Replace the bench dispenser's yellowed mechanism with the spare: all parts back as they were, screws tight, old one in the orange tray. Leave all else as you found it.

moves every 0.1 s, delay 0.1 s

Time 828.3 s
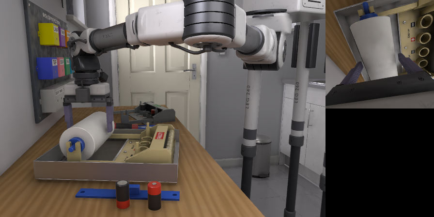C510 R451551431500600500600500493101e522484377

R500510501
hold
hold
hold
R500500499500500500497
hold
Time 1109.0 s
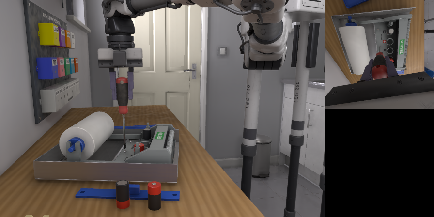C510 R475525429500600500596500528030e544465370

R500500500500440500500e500500500
R501501500500440500500e500501500
R501500501500440499500e499502500
R500500501500440499500
R499500501500440500500e500500500
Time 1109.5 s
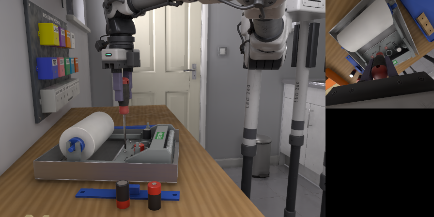C510 R476525429500600500523500597030e544465370

R500500501499440500500e500500500
R500501501499440500500e499501500
R500500501500440499500e499501500
R499500501500440499500e499498501
R499500501500444500500e498505499
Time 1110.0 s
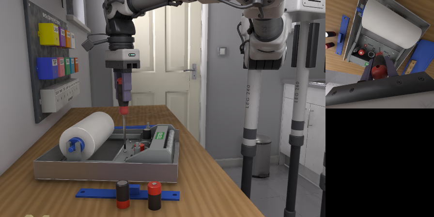C510 R475525429500600500427500568030e543465370

R499500500499463500500
hold
R500500500
R500500501500500500500
hold
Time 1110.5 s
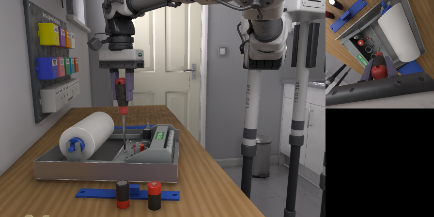C510 R475526429500600500409500541030e543466370

R500500500
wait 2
R500501501
R500504501
R500506500500502500500
R500504500500511500500
R501501500500524500500
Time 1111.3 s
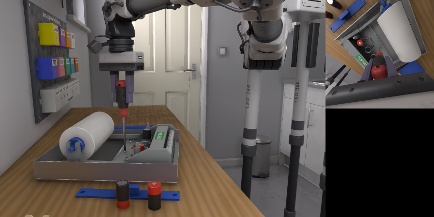C510 R475527430500600500411500546031e542467370

R501501500500540500500e498517495
R501501499501553500500
R500501499501559500500
R500501499500561500500
R500501499500561500500
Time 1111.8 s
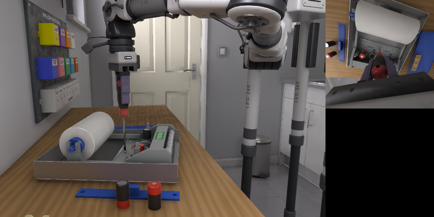C510 R475527429500600500479500598030e541475368

R500501499500561500500
R500501498500561500500
R500501499500561500500
R499501499500561500500
R499501499500561500500e498506500
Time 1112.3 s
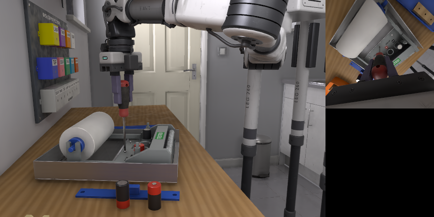C510 R475527429500600500575500566030e539482367

R499501499501560500500e502499499
R499501499500560501500
R499501499500561501500
R499501500500561501500e500500500
R499501500500560500500e501494500
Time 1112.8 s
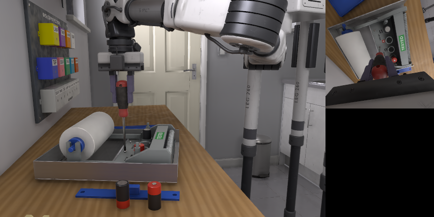C510 R475527429500600500594500466030e539483367

R499501500500560501500
R499501500500561501500
R500501500500561500500e501496500
R500501500500561500500
R500501500500560501500
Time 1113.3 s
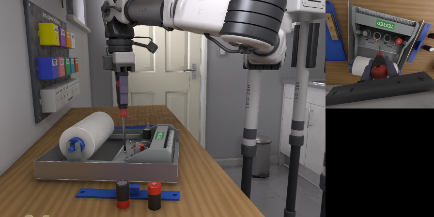C510 R475527429500600500516500401030e539483367

R500501500500560500500
R500501500500557500500
R500501500500537500500
R500501500499515500500
hold
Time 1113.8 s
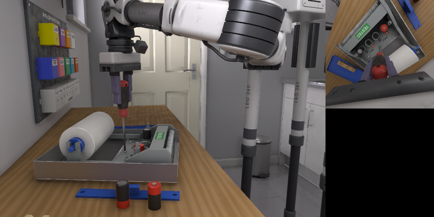C510 R475527429500600500444500417030e538487367

hold
R500495499500486500500
R500490499500470500500
R500491499500455500500
R500496500500446499500
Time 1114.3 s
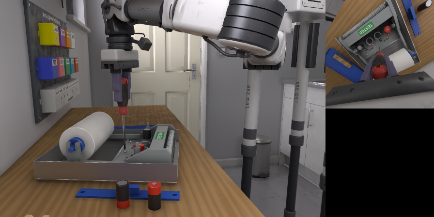C510 R475525429500600500477500403030e539484367

R500500499500442499500
R500500499500441499500
R500500499500440500500
R500500499499440500500
R501501499500440499500
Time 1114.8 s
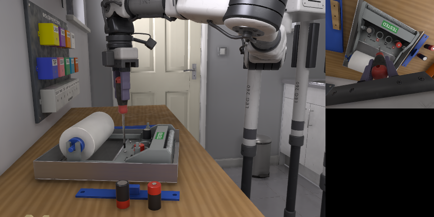C510 R475525428500600500572500430030e541476368

R501500500500440500500
R501500500500440500500
R501500500500440500500
R501500500500440499500
R501500500500440499500e503487503
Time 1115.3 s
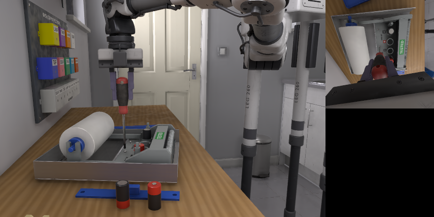C510 R475525428500600500596500528030e543466369

R501500500500440500500e502495501
R500501501500440500500e501498500
R500501501499440500500e498502500
R500500501499440499500
R500500501500440499500e498503500
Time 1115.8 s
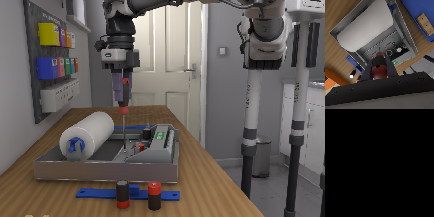C510 R475525429500600500523500597030e543465370

R500500501500440500500e500500500
R500501501500440500500e499507498
R500500501499440500500e499501500
R499500501500440499500
R499500501500444499500e498500501
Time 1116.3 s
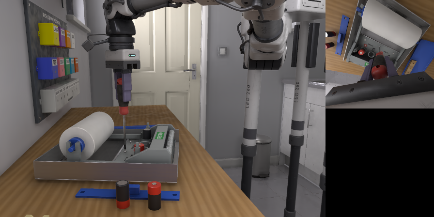C510 R475526429500600500427500568030e543465370

R499500500500463500500
hold
hold
R501500500
hold
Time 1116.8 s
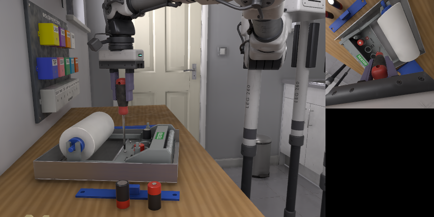C510 R475526429500600500409500541030e543465370

R500504500
R501506500500501500500
R501505500500511500500e498509498
R501502500500524500500
R501501500500541500500
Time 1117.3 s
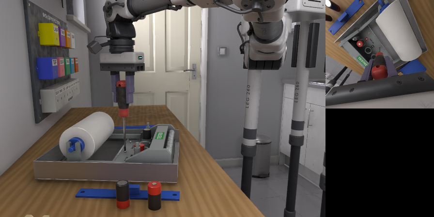C510 R475527429499600500416500555031e543468369

R501501499500553500500
R501501499500560500500
R500501499500561500500
R500501499500561500500
R500501499500561500500
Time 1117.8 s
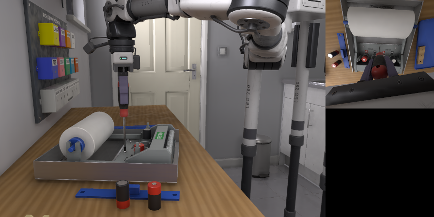C510 R476527429500600500500500600030e541476367

R500501499500561500500e495517499
R500501499500561500500
R499501499500561500500
R499501499500561500500
R499501500500560500500e500497500
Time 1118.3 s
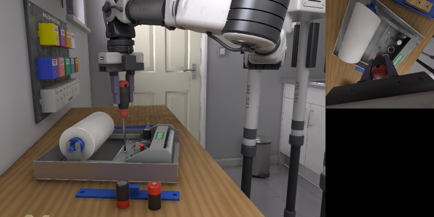C510 R475527429500600500588500548030e539484367

R499501500500560501500
R500501500500561501500
R499501500500561500500e499501500
R499501500500561500500e500494501
R499501500500560500500
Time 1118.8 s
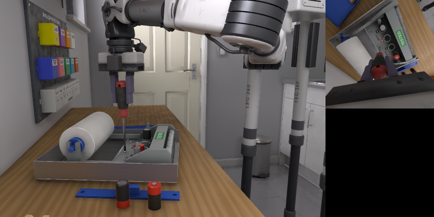C510 R475527429500600500584500446030e539482367

R500501501500561501500
R500501500500561500500e500498500
R500501501500561500500e501493500
R500501501500560500500
R500501501500560500500
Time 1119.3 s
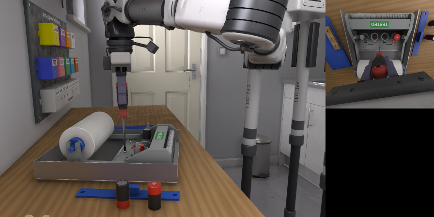C510 R475527429500600500494500400030e539483367

R500501500500557500500
R501501500500537500500
R501501500500516500500
hold
R500501500
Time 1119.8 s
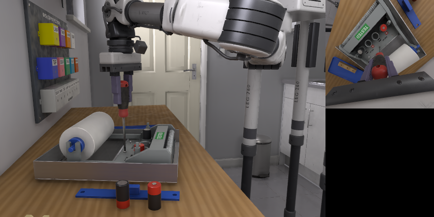C510 R475527429500600500443500418030e538486367

R500500500500497499500
R500495500500485499500
R500490500500471500500
R500491499499456500500
R500496499499446499500
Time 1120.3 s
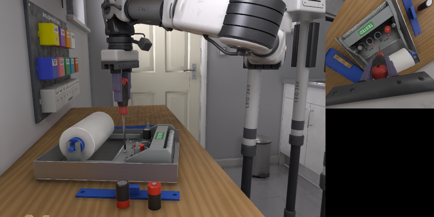C510 R475525429500600500476500403030e539483367

R500500499500442499500
R500500499500441500500
R500500499500440500500
R500500499500440500500
R500500499500440500500
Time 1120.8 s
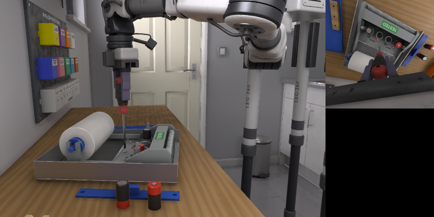C510 R475525429500600500571500430030e541475368

R501500500500440500500
R501501500500440499500
R501501500500440499500
R501500500500440500500
R501500500500440500500e504493501
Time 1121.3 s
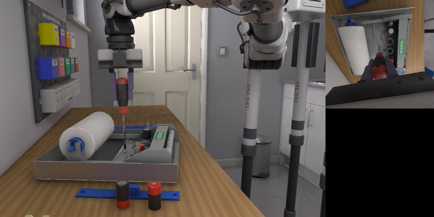C510 R475525429500600500596500527030e543466370

R501500500500440500500e501498501
R500501500500440499500e499503500
R500500501499440499500e499500500
R500500501499440500500
R500500501499440500500e499500500
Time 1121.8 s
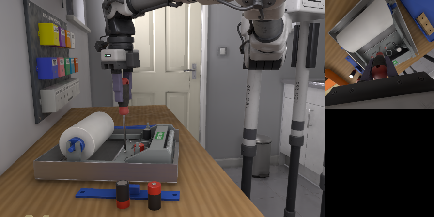C510 R475526429500600500524500597030e544464370

R500500501500440500500
R500501501500440500500e498505499
R500500500500440499500e499501500
R500500501500440499500e498503500
R499500501499444500500e498502500
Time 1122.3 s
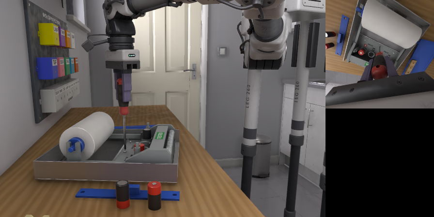C510 R475526429500600500427500569030e543465370

R499500501499464500500
R499500501500485500500
R500500500
hold
hold
R500503500
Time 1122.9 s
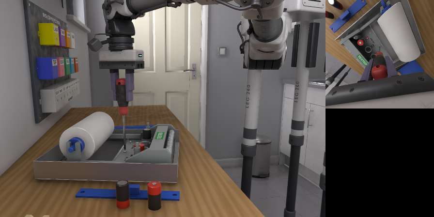C510 R475526429500600500409500542030e543465370

R500506500500502500500
R500506500500511500500
R501502500500524500500
R501501500500540500500
R500501499500553500500
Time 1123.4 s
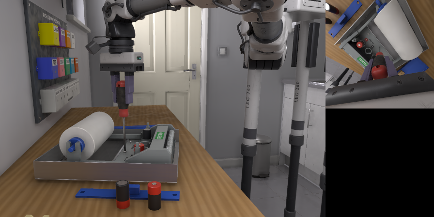C510 R475527429500600500421500561031e542469369

R500501499500559500500e496523495
R500501499500561500500
R500501499500561500500
R500501499500561500500
R500501499500561500500
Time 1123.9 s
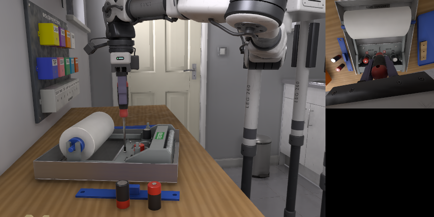C510 R475527429500600500512500599030e540478367

R500501499500561500500
R500501499500560500500
R499501499500560500500
R499501499500561500500e501500499
R499501499500561500500
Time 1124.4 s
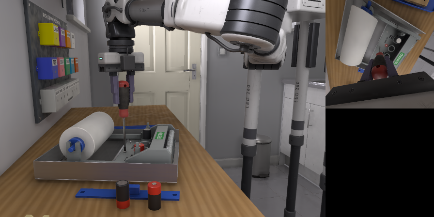C510 R475528429500600500592500539030e539483367

R500501499500560501500
R499501500500560501500e499504500
R499501500500561500500e502491500
R499501500500561500500
R500501500500560500500
